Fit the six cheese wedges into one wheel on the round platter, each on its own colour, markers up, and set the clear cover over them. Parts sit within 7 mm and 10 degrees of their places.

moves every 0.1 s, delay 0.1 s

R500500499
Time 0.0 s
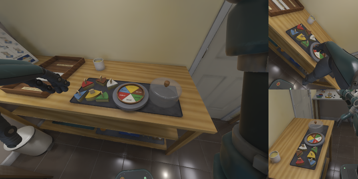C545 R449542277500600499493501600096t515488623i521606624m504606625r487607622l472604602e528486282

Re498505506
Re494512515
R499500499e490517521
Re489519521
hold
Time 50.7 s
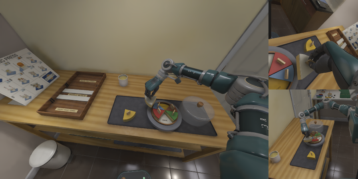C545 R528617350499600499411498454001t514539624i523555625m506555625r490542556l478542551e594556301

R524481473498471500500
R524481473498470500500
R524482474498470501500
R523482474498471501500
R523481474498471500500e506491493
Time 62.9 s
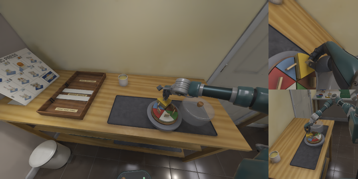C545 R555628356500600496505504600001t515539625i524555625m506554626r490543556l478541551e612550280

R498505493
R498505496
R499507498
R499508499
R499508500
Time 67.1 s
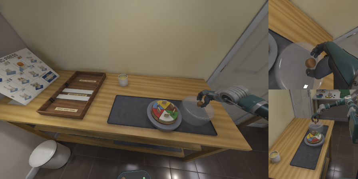C545 R612626344500600500521500598043t515517625i524576626m506575625r490541566l479539560e624560241

Rt500504500i500495500m500495500
Rt500504500i500495500m500495500
Rt500505500i500494500m500495500
Rt500505500i500495500m500498500
Rt500505500i500494500m500501500
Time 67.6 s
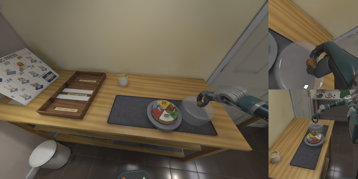C545 R612627344500600500521500598029t515523625i524567626m506568626r490541566l479539560e624560241

Rt499500500i500497500
Rt500509498i499496499m500494498l500500499
Rt501516495i499493497m500491497r500500497l501500497
Rt501515496m500493498
Rt501516496i499493498m499493498r500500497l501500497
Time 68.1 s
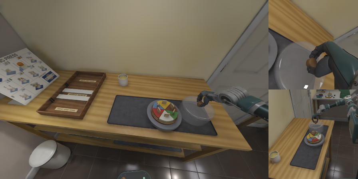C545 R612627344500600500521500598025t515526624i524564625m507567625r490541564l479539558e624560241

Rt501515496r500500497l500500497
hold
R498495499r500500497l500501498
R499490499
R499481499t501516496i499492498m500492497r499501497l500501498
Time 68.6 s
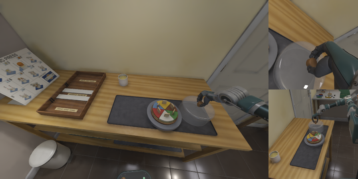C545 R612626344500600500521500598025t515526624i524564625m506567625r491540560l479540554e624560241

R498472498t501518495i499491497m500490496l500501498
R496462498t502520494i498490497m500489496
R494456499t502521494r500501499l500501499
R489456499500501500500l500501499
R482461499r500501499
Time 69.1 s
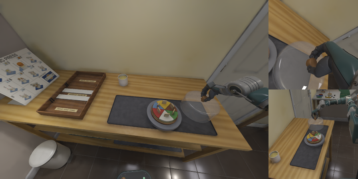C545 R611610344500600500521500598024t515526624i523564625m506567625r490542557l478541551e624560239

R473468498
R464475498499500500500
R456483498
R450488498
R446491497499499500500
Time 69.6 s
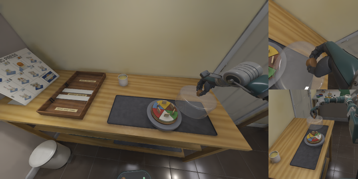C545 R594597344500600499522501598024t515527624i523564625m506567625r490542556l478542551e624558243

R445493497e496486526
R446493497499500500500e493482528
R447495497e491481532
R452500497499500500500e491486530
R459507497e490487527
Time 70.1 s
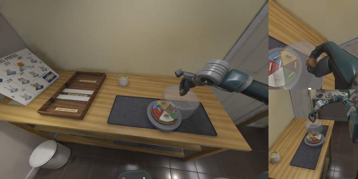C545 R567596342500600498522502598024t515527624i523564625m506567625r490542556l478542551e621550258

R468513497499500501500e491492522
R475517498
R484521498
R492521498
R497516498
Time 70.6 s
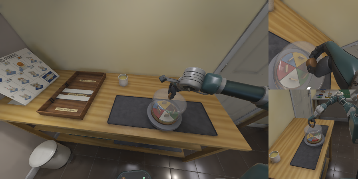C545 R554605342499600496522504598024t515527624i523564625m506567626r490542556l478542551e617547270

R498510498
R498504499
hold
hold
hold
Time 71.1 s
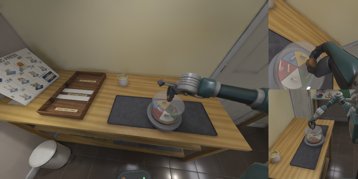C545 R554609342499600496522504598024t515527624i523564625m506567626r490542556l478542551e616548271

R499501498t501520494r500501499
R499505498500500499500
R498508498
R498509498
R499508498
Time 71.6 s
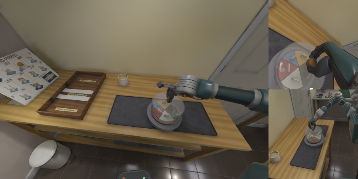C545 R554612341500600496522504598024t515527624i523564625m506567626r490543556l478542551e616549272

R499507498
R499506498
R499507499
R499507499
R498507498
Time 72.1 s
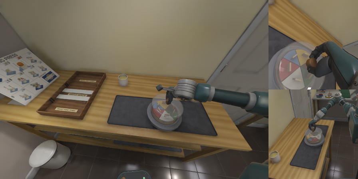C545 R554617341500600496522504598024t515527624i523564625m506567626r490543556l478542551e616550272

R498506498
R499505498
hold
hold
R499500499
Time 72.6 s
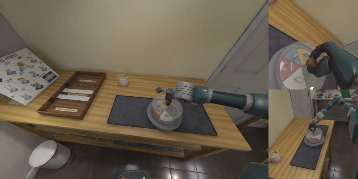C545 R554620341500600496522504598024t515526624i523564625m506567625r490543556l478542551e616551273

hold
R499502499t500515496i499492498m500491497
R499501499t500505499i500497499m500497499
R499500498t500499500i500501500m500501500
Rt500499500i500502500m500502500
Rt500499500i500502500m500502500
R499499498t500498500i500502500m500502500
R499497499t500495500i500507500m500505500r500499501l500499501
R499492499t500490500i500512500m500510500r500499502
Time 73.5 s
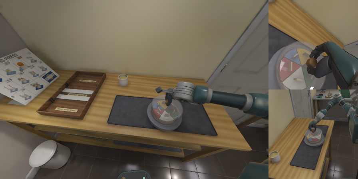C545 R554620341500600496522504597030t515523624i524567625m506570625r490543556l478542551e616551273

R499485499t500489500i500513500m500511500r500498506l501498505
R498472499m500507500r500499504l501499503e501490495
R498462499t500497500i500504500l501499506
R498457499r500500502
R499458498l500499504
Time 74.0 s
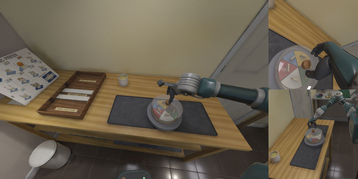C545 R554607341500600496522504598054t515512625i524581626m506582625r490541561l479539557e616547271

R499468499r500500502l500500502
R499480499r500500502
R499491499r500500502
R499496499r500500502
hold
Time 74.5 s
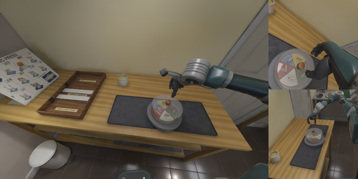C545 R554595341500600496522504598054t515512625i524581626m506582625r490541564l479539560e616544270

Rr500499501
hold
hold
hold
hold
